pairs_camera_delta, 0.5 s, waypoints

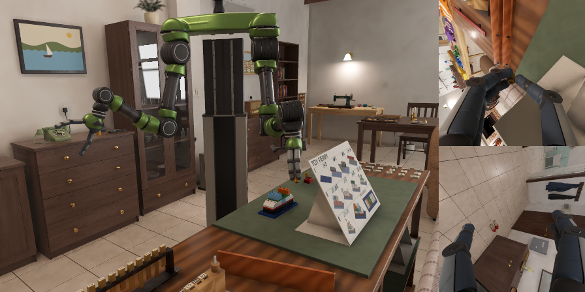R -631 -29 1348, -66 64 -40, -45 -76 -47, 126, tips 0 -75 146, 12 74 147, -12 74 147. L 257 103 1069, -7 86 -51, 31 51 81, 4, tips 0 13 146, 12 -7 146, -12 -10 147. Base. Camera 1350, -3 -98 -20

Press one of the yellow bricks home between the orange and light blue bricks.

R: position x=+0 y=+0 z=+0 index index_x=+0 index_y=+0 index_z=+0 middle middle_x=+0 middle_y=+0 middle_z=+0 | L: position x=-4 y=+19 z=+54 rotation rx=+2.6 ry=+33.3 rz=-10.3 grip=-4 thumb thumb_x=+0 thumb_y=-8 thumb_z=-3 index index_x=+0 index_y=+2 index_z=-1 middle middle_x=+0 middle_y=+12 middle_z=-5 | base forward=+0 left=+0 turn_left=+0.0
